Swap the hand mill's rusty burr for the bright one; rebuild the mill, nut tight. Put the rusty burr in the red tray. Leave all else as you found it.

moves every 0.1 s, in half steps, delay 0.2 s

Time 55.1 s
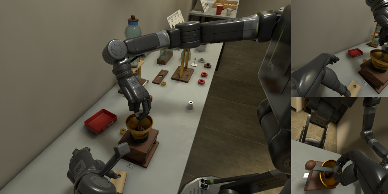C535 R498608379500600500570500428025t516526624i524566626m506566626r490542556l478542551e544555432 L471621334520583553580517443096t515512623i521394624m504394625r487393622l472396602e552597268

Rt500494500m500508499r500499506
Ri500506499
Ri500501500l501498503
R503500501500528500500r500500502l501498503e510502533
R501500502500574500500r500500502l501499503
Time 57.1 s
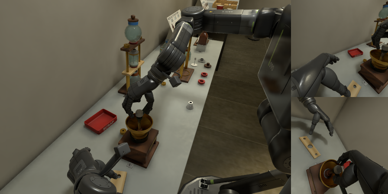C535 R498609379500600500401500487041t515519624i523575625m506575625r490541566l479539559e553548457 L471621334520583553580517443096t515512623i521394624m504394625r487393622l472396602e552597268

R503500501502618499500t500505500i500495500m501495500
R504500503502616499500e473514397
R505500502501616497500i500495500m500495500e479504398
R504498503502616499500t500504500i500495500m500495500e483494403
R504498500502586499500i500495500m500495500e491490430
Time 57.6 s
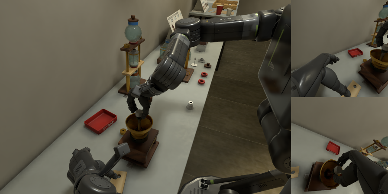C535 R498609379499600499439500580032t515523624i523570625m507570625r490541566l479539559e544554434 L471621333520583553580517443096t515512623i521394624m504394625r487393622l472396602e552597268

R504496500502540499500t500504500i500495500m500495500
R504496503t500504500i500495500m500495500
Rt500504500i500495500m500500499
R503498501498470501500t500503499i500498499m500498499
R503500501498426501500t500511497i499496498m500495498r500500498l500501499
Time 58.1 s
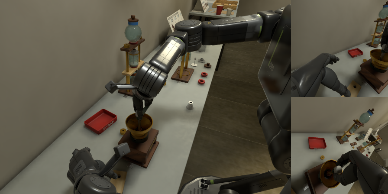C535 R498609379500600500485500599023t516527625i524564626m507565626r490541566l479539559e542552420 L471621334520583553580517443096t515512623i521394624m504394625r487393622l472396602e552597267

R501498502500396500500t501516495i499493497m499492497r500500497l501500497e507464578
R504498503500386500500t501512497i499494499m499494498l501501497
R504498503500386500500t501513496i499494498m500493497r500500497
R502498504500386500500t501515496i499493498r500500497l501500498
R502498504500386500500t501517495i499492497m500492497l500500498
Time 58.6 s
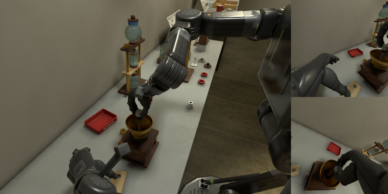C535 R498609378500600500421500561021t516528624i524563625m506565625r490540563l479539556e543547435 L471621334520583553580517443096t515512623i521394624m504394625r487393622l472396602e552597268

R502498504500386500500r500500497l500500498
R502498504498392501500l500500498e536484569
R502498504497404499500r500501497l500501498
R501498502499412498500
R501498502498422501500
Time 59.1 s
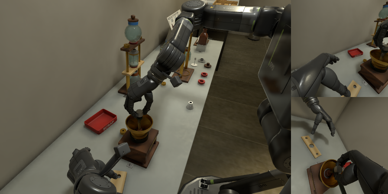C535 R499609379500600501406500466020t516529624i524563625m506565625r490540559l479540553e552542457 L471621334520583553580517443096t515512623i521394624m504394625r487393622l472396602e552597268

R499496503498430501500r500501498l500501499
R499496503498436501500
R499498503500434500500e498540496
R499498503500428500500e495572487
R501498502499424498500e493580474
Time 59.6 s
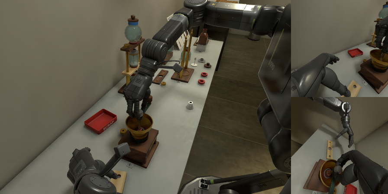C535 R499609379500600501443501418020t516529624i524563625m506565625r490542556l478541551e554540461 L471621334520583553580517443096t515512623i521394624m504394625r487393622l472396602e552596268

R501496502497416499500
R501498502500406500500
R501498502500394500500
R501498502500388500500
R503496501500402500500e461484390
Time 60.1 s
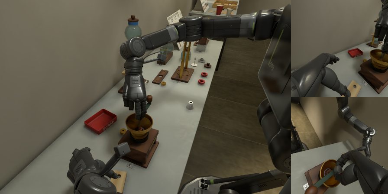C535 R499609379500600500521500402020t516529624i524563625m506565625r490542556l478541551e551555452 L471621334520583553580517443096t515512623i521394624m504394625r487393622l472396602e552597268

R503492501500444500500
R501490502502480499500
R503492501
R503492501
hold
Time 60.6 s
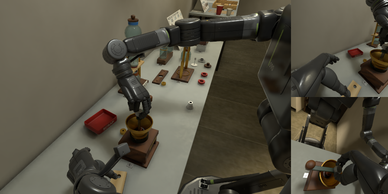C535 R498608379500600499570500428020t516529624i524564625m506565625r490542556l478541551e544553433 L471621334520583553580517443096t515512623i521394624m504394625r487393622l472396602e552597268

hold
hold
R503488501
R503478501
R504472503
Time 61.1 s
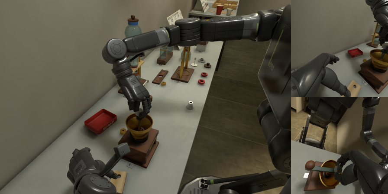C535 R498608379500600500570500428020t516529624i524563625m506565625r490542556l478541551e544553432 L471621334520583553580517443096t515512623i521394624m504394625r487393622l472396602e552597268

R504474503
hold
hold
hold
hold
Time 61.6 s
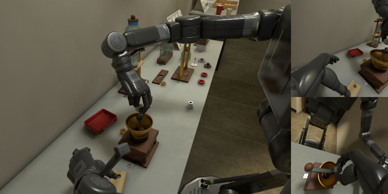C535 R498603379500600500570500428020t516529624i524563625m506565625r490542556l478541551e543550433 L471621334520583553580517443096t515512623i521394624m504394625r487393622l472396602e552597267

hold
R503496501
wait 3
R512478505500502500500t500516495i498491497r499501500
R526462511500506500500
R557468522498514501500
R584488531500522500500e542504611
R596502538500526500500e552506613
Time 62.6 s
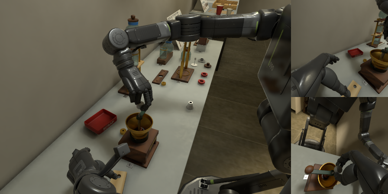C535 R500599379500600500568500427020t515529624i524563625m506565625r490543556l478541551e544549437 L471621333520583553580517443096t515512623i521394624m504394625r487393622l472396602e552597267

R595508539500530500500
R580522537499534498500
R560534534499538498500
R546542532499538498500
R535546532497538499500
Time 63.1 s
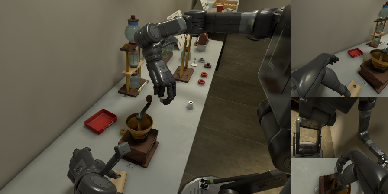C535 R522600388499600501548501413020t514529624i524563625m506565625r490543556l478541551e558551465 L471621334520583553580517443096t515512623i521394624m504394625r487393622l472396602e552597267

R526550529498538501500t503516495i498491498
R521552527500538500500e546512537
R516554526500540500500
R511556526500540500500
R508556525500538500500
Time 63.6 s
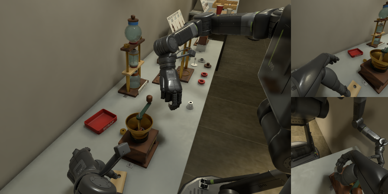C535 R531613396500600500515500401020t515529624i524563625m506565625r490543556l478541551e573557478 L471621334520583553580517443096t515512623i521394624m504394625r487393622l472396602e552597268

R508556525500538500500
R508558525500538500500
R508558525500538500500
R506556524501538502500
R506558524501540502500
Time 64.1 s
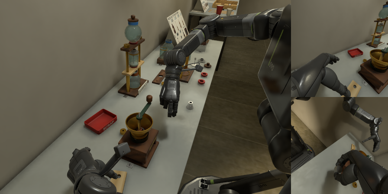C535 R533628402501600500479500402020t516529624i523563625m506565625r490543556l478541551e583562484 L471621334520583553580517443096t515512623i521394624m504394625r487393622l472396602e552597268

R506562524500538500500
R507568521500536500500
R504568516501524502500e517532493
R504564507501512502500e505528488
R501550502
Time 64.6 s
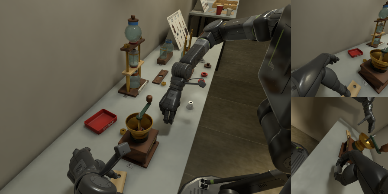C535 R534645409501600500447500415020t516529624i523563625m506565625r490543556l478541551e591569486 L471621334520583553580517443096t515512623i521394624m504394625r487393622l472396602e552597268

R502534499
R501518502
hold
hold
hold
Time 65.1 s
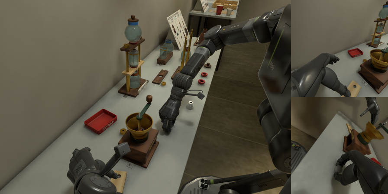C535 R534657410500600500443500418020t516529624i523563625m506565625r490543556l478541551e592574483 L471621334520583553580517443096t515512623i521394624m504394625r487393622l472396602e552597268

Rt500509498i499495499m500496499
Rt500501500i500499500m500499500
Rt500499500i500501500m500501500
Rt500499500i500502500m500502500
Rt500499500i500502500m500502500
R502498499t500498500i500503500m500503500
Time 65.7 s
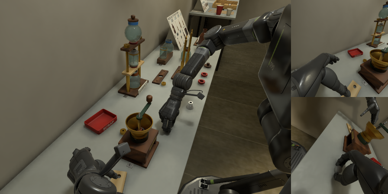C535 R534657410500600500443500418023t515527624i524564626m506565625r490543556l478541551e592574483 L471621334520583553580517443096t515512623i521394624m504394625r487393622l472396602e552597268

Rt500492500i500509500m500507500r500498502l500499502
Rt500491500i500510500m500508500r500499504l500499503
Rr500499503
Rt500497500m500503500r500499506l501499505
hold
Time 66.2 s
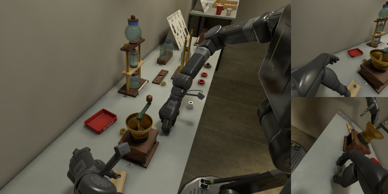C535 R534657410500600500443500418040t515519624i524575626m506574625r490541559l478540554e592574483 L471621334520583553580517443096t515512623i521394624m504394625r487393622l472396602e552597268

Rm500501500r500499504l501499504
Rr500500502
Rr500500502
Rl500500501
hold
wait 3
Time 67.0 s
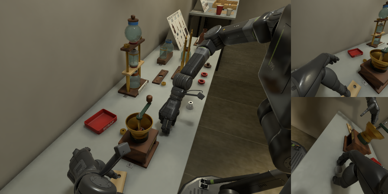C535 R534657409500600500443500418044t515517624i524576626m506576625r490540566l478539560e592574483 L471621334520583553580517443096t515512623i521394624m504394625r487393622l472396602e552597268

R500498500
hold
R500500500
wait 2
R500474500498502501500
R500450500497504499500
R498432501495512498500
R497428499492522497500
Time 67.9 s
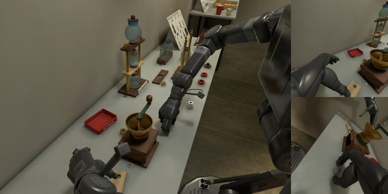C535 R534654409500600499442500418044t515517624i524576626m506576625r490540566l478539560e592574483 L471621334520583553580517443096t515512623i521394624m504394625r487393622l472396602e552597268

R496428500487530498500
R496436500485534497500
R494440501484536495500
R494442501484536495500
R493442499485534497500
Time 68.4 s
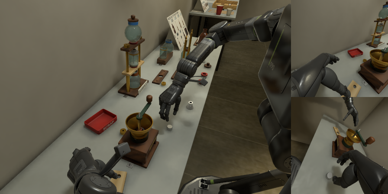C535 R533637409501599489425494435044t515517624i524576626m506576625r490540566l478539560e598570488 L471621334520583553580517443096t515512623i521394624m504394625r487393622l472396602e552597268

R495442498487534496500
R493442499487534496500e510492506
R494442501485536497500t500501500i500499500m500499500
R491444500485534497500
R492446497484534495500
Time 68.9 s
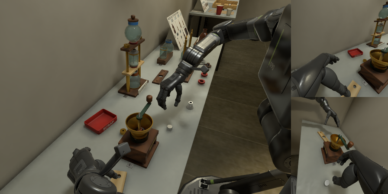C535 R531623408500597477409491460044t515517624i524576626m506576625r490540566l478539560e603569490 L471621334520583553580517443096t515512623i521394624m504394625r487393622l472396602e552597268

R487448498486534494500
R486450498487534496500
R481452499485534497500
R478456498485536497500
R473460496487536496500
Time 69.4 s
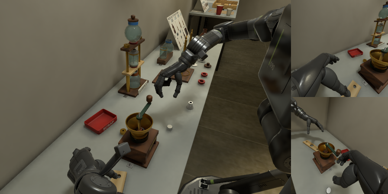C535 R527608408494593464401491495042t515518624i524575626m506576625r490540566l478539560e603569490 L471621334520583553580517443096t515512623i521394624m504394625r487393622l472396602e552597268

R469464496487534496500
R461470495487534496500e459510481
R455476496487534496500e455512478
R454484494487530498500e458514475
R459492494490524498500
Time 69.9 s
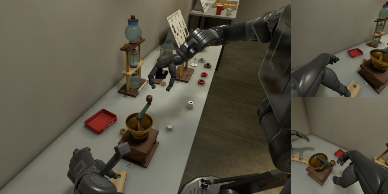C535 R519599407485589456403496524042t515518624i524575626m506575625r490540566l478539560e596572486 L471621334520583553580517443096t515512623i521394624m504394625r487393622l472396602e552597268

R476496497495512498500
R493498499497504499500
R501498502
hold
hold
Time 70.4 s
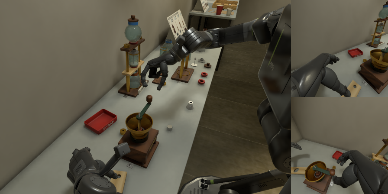C535 R510597405479586453409500541042t515518624i524575626m506575625r490540566l478539560e588574481 L471621334520583553580517443096t515512623i521394624m504394625r487393622l472396602e552597268

hold
hold
R497518490
R493538479
R492550475
R494548480
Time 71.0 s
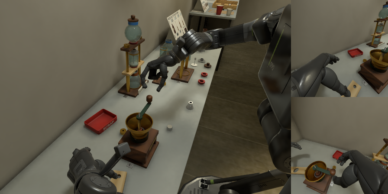C535 R510600404479586453409500541042t515518624i524575626m506575625r490540566l478539560e588575481 L471621334520583553580517443096t515512623i521394624m504394625r487393622l472396602e552597268

R497540490
R501530497
R503516501
hold
hold
